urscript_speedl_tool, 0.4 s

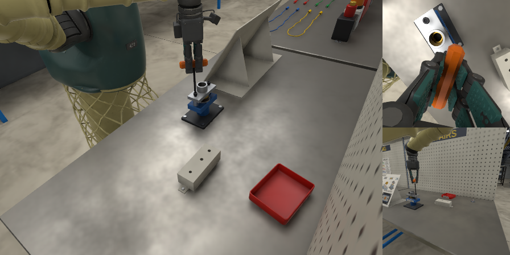R -14 374 695, 0 100 0, 11 0 -99, 17. Base. Camera 1458, -4 67 74, 100 6 0

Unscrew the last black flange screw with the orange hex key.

speedl(in_tool([0.000, -0.004, -0.016, 0.01, 0.00, 1.15]), a=5)
rq_move(255)
set_base([0.000, 0.000, 0.000])
